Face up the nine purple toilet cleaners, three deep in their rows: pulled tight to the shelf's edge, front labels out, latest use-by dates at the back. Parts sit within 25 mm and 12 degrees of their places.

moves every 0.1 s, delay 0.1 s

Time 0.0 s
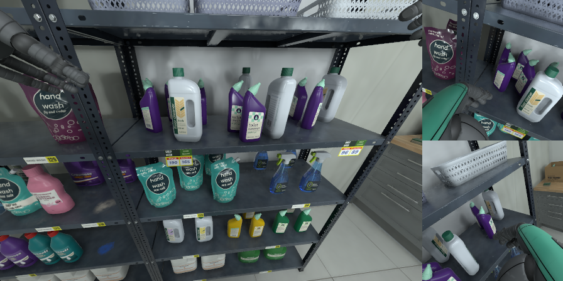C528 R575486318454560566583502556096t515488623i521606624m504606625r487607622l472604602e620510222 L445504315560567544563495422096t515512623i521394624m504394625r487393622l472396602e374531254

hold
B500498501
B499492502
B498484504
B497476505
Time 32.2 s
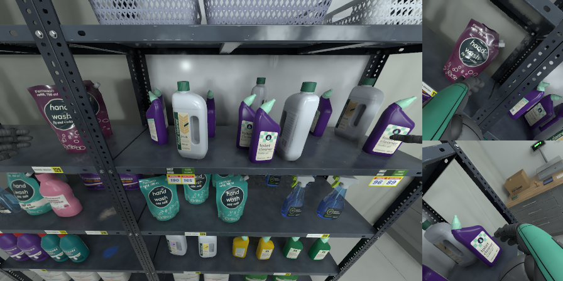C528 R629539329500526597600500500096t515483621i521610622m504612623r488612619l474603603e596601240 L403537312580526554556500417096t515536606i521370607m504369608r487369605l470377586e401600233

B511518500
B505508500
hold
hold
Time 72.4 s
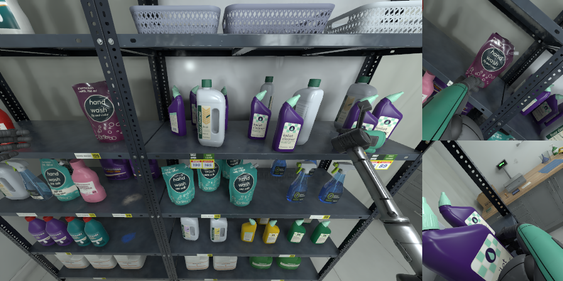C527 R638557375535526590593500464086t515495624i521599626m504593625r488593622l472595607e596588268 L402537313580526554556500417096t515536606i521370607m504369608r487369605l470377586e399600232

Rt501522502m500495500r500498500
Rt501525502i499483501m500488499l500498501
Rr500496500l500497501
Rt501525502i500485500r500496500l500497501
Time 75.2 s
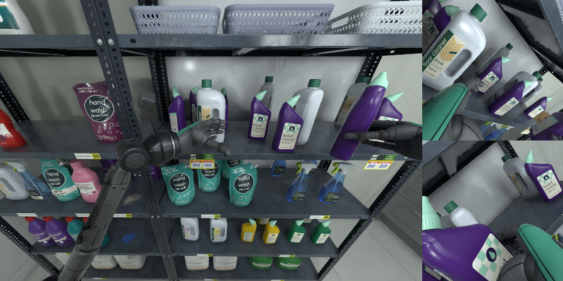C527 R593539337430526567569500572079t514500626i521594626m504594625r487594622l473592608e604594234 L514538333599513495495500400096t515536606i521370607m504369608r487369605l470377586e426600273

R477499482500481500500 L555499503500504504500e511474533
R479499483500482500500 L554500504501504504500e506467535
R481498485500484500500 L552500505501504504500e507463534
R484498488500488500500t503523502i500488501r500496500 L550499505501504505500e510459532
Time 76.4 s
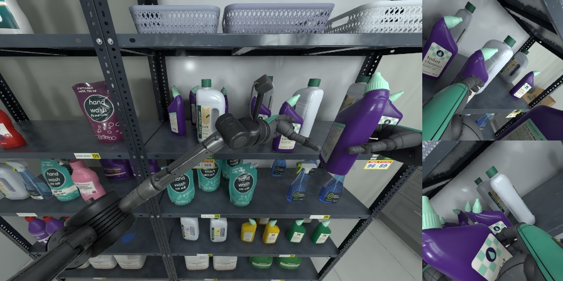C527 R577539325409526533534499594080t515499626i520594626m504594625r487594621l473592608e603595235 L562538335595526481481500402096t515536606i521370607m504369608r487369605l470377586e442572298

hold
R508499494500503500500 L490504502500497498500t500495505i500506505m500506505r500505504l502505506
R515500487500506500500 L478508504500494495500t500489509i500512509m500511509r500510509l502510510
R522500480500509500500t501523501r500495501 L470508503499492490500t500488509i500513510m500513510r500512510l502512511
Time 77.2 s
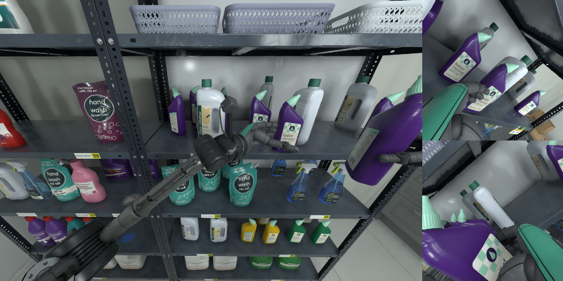C527 R590539316416526549550500587079t514500626i520594626m504594626r487594622l473592608e599599228 L546541338600508496496500400096t515523618i521386620m504387622r487385617l473395602e433587288

R517499486499506500500 L452504507501485488500t500495503i500504502m500503502r500503502
R509499493500503500500 L450500508501485491500t500494504i500500501m500501500
L448497510501484495500t500496501i500504502m500504501
L448497512500483499500t500499500i500501500m500501500e489510478
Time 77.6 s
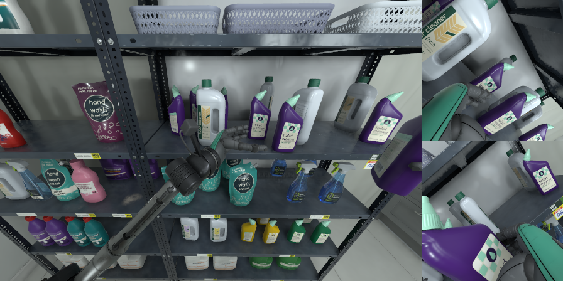C527 R597539310422526556558500581079t514500626i520594626m504594626r487594622l473592608e597600225 L526543342598491517517500402096t515517621i521393624m504393625r487392621l472395602e426600273

R499498500 L448499513499482502500t500497501e487505484
L450502515498482505500m500498500e486501490
L452504519497483507500m500499500
L455505526496485508500
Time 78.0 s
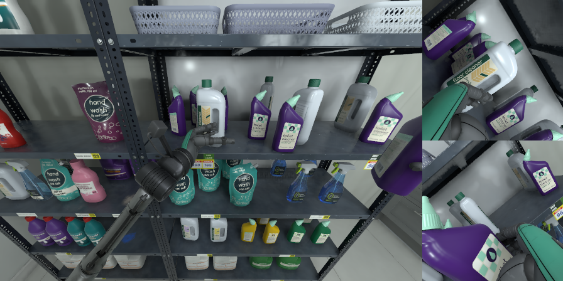C527 R597539310422526556558500581079t514500626i520594626m504594626r487594622l473592608e597600225 L504543348591494542542500409096t515514622i521398625m504394625r487392621l472395602e421602265

L459507532495486508500
L463509537494487508500e493489512
L466509539494488507500e494488515
L467508541495488506500e497488516
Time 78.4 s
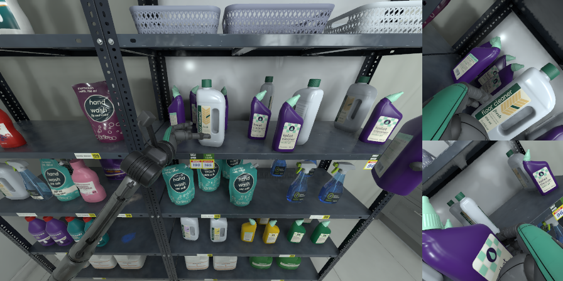C527 R597539310422526557558500581079t514500626i520594626m504594626r487594622l473592608e597600225 L486547362580508559560500420096t515513623i521398625m504393625r487392621l472395602e416599268

R500499499 L468509541495489506500e500489516
L470508541496490505500e502488516
L471508540496490504500e504488516
L474507537496491504500e505489516
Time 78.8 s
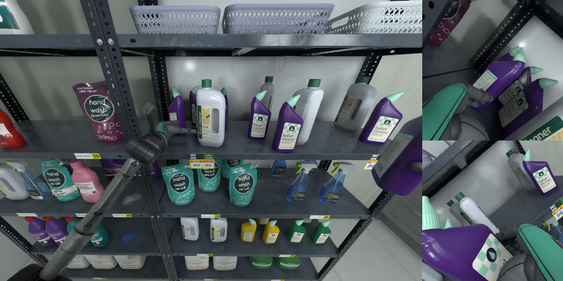C527 R597539310422526557559500581079t514500626i520594626m504594626r487594622l473592608e597600225 L472551380569519570571500430096t515513623i521398625m504393625r487392621l472395602e415594274

L478507533496493503500e505489516
L484506527498495502500e505491513
Rt502522502i501488501 L488503520499496501500
L493500511
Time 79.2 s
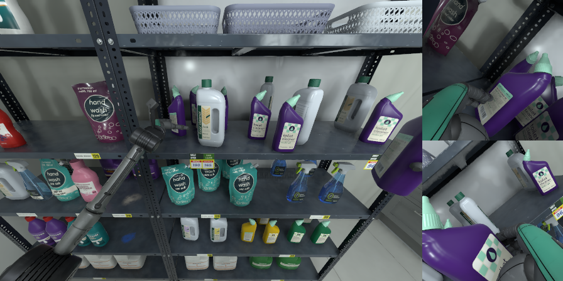C527 R597539310422526557559500581079t514500626i520594626m504594626r487594622l473592608e597600225 L462554395560525576578500438096t515513623i521398625m504393625r487392621l472395602e417589281

hold
hold
hold
hold
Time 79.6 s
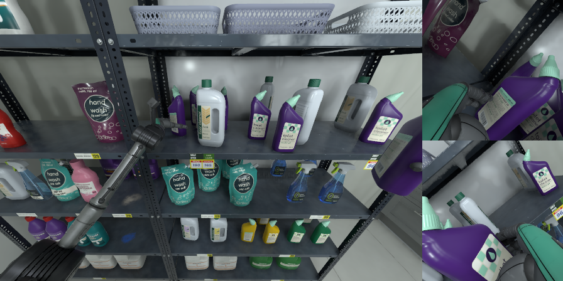C527 R597539310422526556558500581080t514499626i521594626m504594626r487594622l473592608e597600225 L461555398559526577579500439096t515513623i521398625m504393625r487392621l472395602e418588282

L495500508
L491501516
L490500520
L491500520500501500500
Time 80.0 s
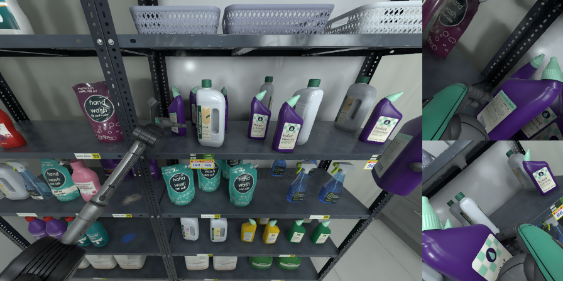C527 R597539310422526557558500581080t514499626i521594626m504594626r487594622l473592608e597600225 L459555402559526577579500439096t515513623i521398625m504393625r487392621l472395602e418587283

L494500520500502500500
L498500518500502500500
L502500515
L506499511
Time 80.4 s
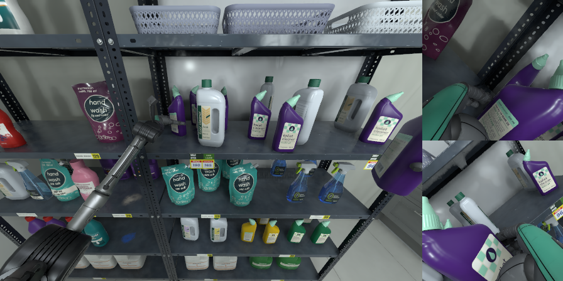C527 R597539310422526557559500581080t514499626i521594626m504594626r487594622l473592608e597600225 L457555410561526575578500437096t515513623i521398625m504393625r487392621l472395602e420583287

L505499506
hold
hold
hold
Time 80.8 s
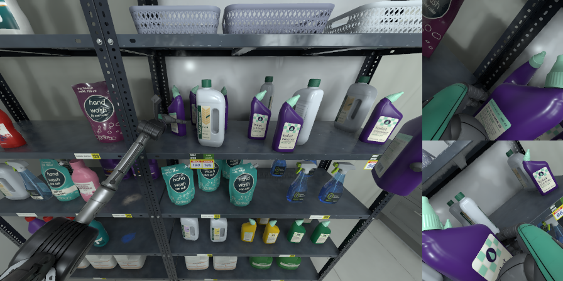C527 R597539310422526556558500581080t514499626i521594626m504594626r487594622l473592608e597600225 L459555414561526575578500437096t515513623i521398625m504393625r487392621l472395602e422581290

hold
L500499500t500494502i500501500m500503500r500503500l500501501
Lt500489502i500506500m500509500r500509500l500505503
L501500501500500499500t500486501i500504500m500512500r500512500l501508504
Lt500489500i500496499m500512500r500512500l501508504
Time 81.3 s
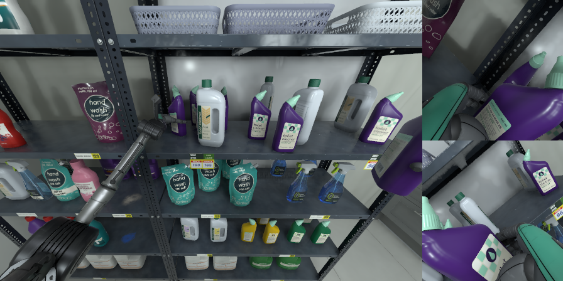C527 R597539310422526556558500581080t514499626i521594626m504594626r487594622l473592608e597600225 L459555414561526575578500437094t515507624i521400626m504397625r488396622l472396603e423581290

Rt503522502m500489500r501496500 Lt500502500i500494499m500506500r500506500
Lt500492502i500506501m500501500r500501500l500503502
Lt501478502i500515502m500502500r500502500
Lt501467500i500516501m500504500r500504500
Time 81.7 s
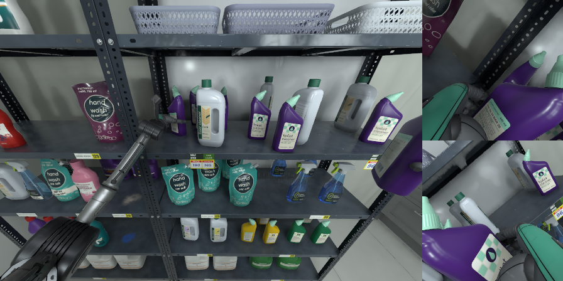C527 R597539310422526556558500581080t514499626i521594626m503594626r487594622l473592608e597600225 L459555414561525575578500437086t515504625i521400626m504405625r487406621l472404606e423581290

Li500514501m500505500
Lr500504500
Lt501472499i500509500m500507500r500506501
Lt500473499i500510501
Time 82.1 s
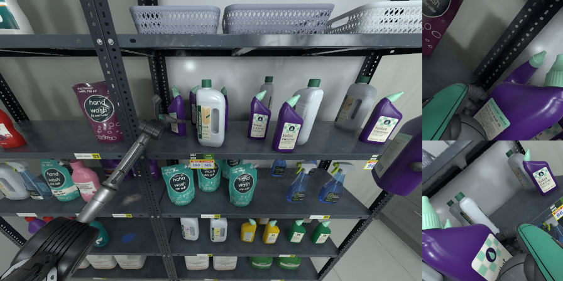C527 R597539310422526556558500581080t515499626i521594626m503594626r487594622l473592608e597600225 L459555414561526575578500437079t515499625i521405626m504405625r487405621l473407608e423581290

hold
hold
L499496500
Rt501522502i501487501 L499492499
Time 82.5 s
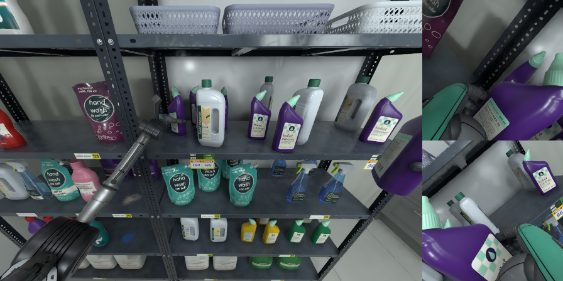C527 R597539310422526556558500581080t515499626i521594626m503594626r487594622l473592608e597600225 L459555414561526575578500437079t516498625i521405626m504405625r487405622l473407608e423581290

L502488490e494498499
L506486479
L511486466500497500500
L514486455500494500500
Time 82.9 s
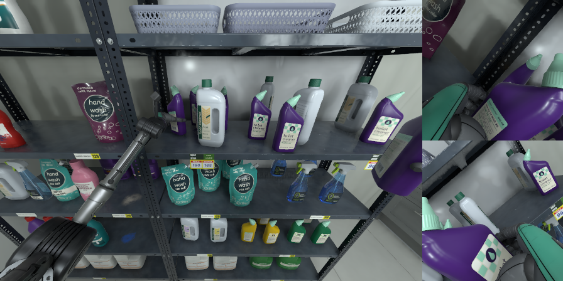C528 R597539310422526556558500581080t514498626i521593626m503594626r487594622l473592608e597600225 L460552410561526575578500437079t514498625i520404626m504404625r487405622l473407608e421581288

L517487452500494500500
L518489454e499513489
L518491459e498510491
L518494464e501509492
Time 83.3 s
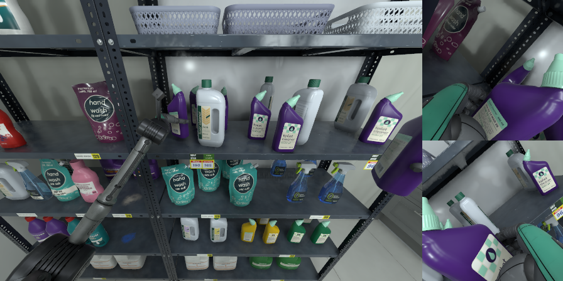C527 R597539310422526556558500581080t514498626i521593626m503593626r487594622l473592608e597600225 L466547392555526579582499443079t514498625i520404626m504404625r487405622l473407608e422588284

L521496468500501500500t503474499r501506500e504508494
L524496469500503500500
L527497469500505500500
L529496469500506500500
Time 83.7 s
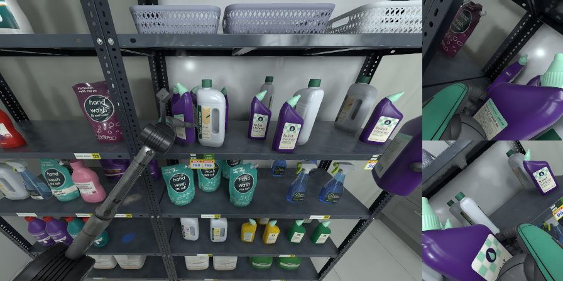C527 R597539310422526556558500581080t514498626i521593626m503594626r487594622l473592608e597600225 L475546377556526579582499442079t514498625i520404626m504404625r487405621l473407608e423592281

L531495469500507500500
L532492469500509500500e506502500
L534489467500513500500e505500502
L534486467500515500500e506499503
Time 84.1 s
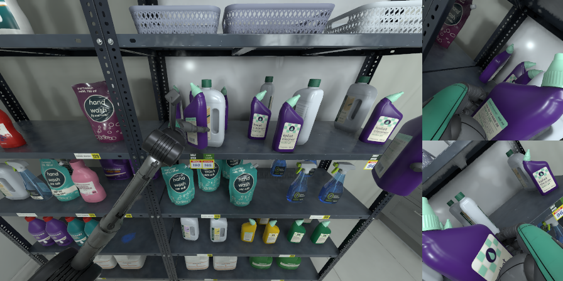C527 R597539310422526556558500581080t514498626i521593626m503594626r487594622l473592608e597600225 L488545364564526572575499434079t514498625i520404626m504404625r487405621l473407608e427594280

L530484471500516500500e506497505
L525482476500516500500e504495507
L521486483500513500500e504496507
L518491488500509500500e506497506
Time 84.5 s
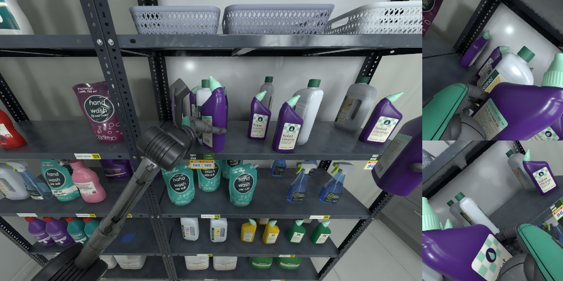C527 R597539310422526556558500581080t514498626i521593626m503594626r487594622l473592608e597600225 L502539351578526556558499419079t514498625i520404626m504404625r487405621l473407608e429593282

L512495493500505500500
hold
Rt503522502i500488501r500496501
hold
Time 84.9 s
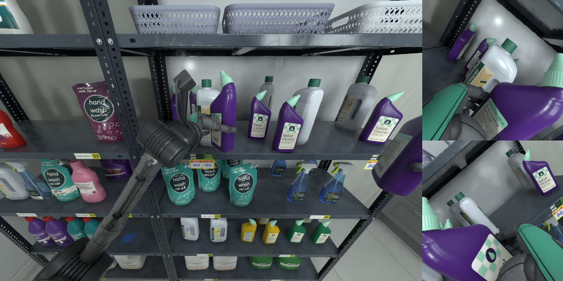C527 R597539310422526556558500581080t514498626i521593626m503594626r487594622l473592608e597600225 L508536348583526549551499414079t514498625i520404626m504404625r487405621l473407608e431592283

hold
hold
hold
Rm501490500r500497500
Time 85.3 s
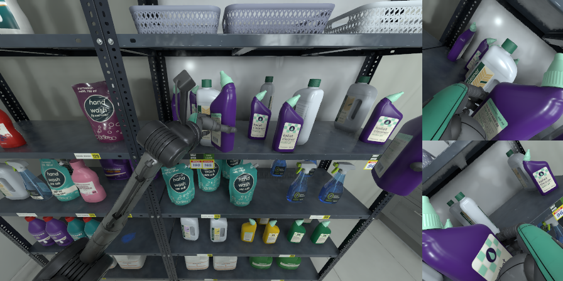C527 R597539310422526556558500581080t514498626i520593626m503593626r487594622l473592608e597600225 L508536348583526549551499414079t514498625i520404626m504404625r487405621l473407608e431592283

hold
hold
B500499500
B500495500
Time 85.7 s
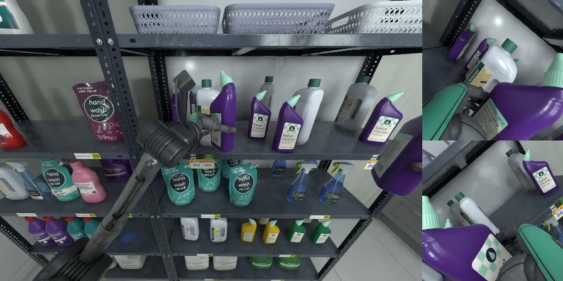C527 R597539310422526556558500581080t514499626i520593626m504594626r487594622l473592608e597600225 L507536348583526549551499414079t514498625i520404626m504404625r487405621l473407608e431592283

B500488500
B500481500
L504498498 B500475500
B500470501
